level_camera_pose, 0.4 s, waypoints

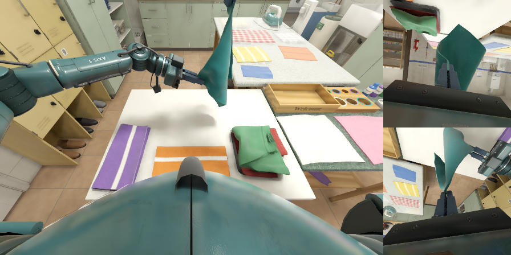R 100 76 483, -10 90 42, -87 12 -47, 4. L 30 281 435, 92 39 3, 0 -8 100, 3. Base. Head 0 52. Camera 1334, 0 78 62, 100 0 0
R525519371490590542413512453004 L508570359592539503500492600003 B500500500 E500500

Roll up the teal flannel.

R526521373489590541404500473006 L502569362587550506500488599000 B499500500 E499499
